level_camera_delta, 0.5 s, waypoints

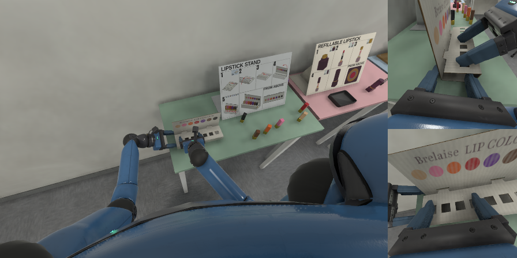R -20 751 401, -19 64 74, 97 0 25, 89. L -98 773 404, 85 44 29, 24 15 -96, 62. Base. Camera 797, 0 86 52, 100 0 0

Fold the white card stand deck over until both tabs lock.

R502492495 L501508498501501503499 B500500500
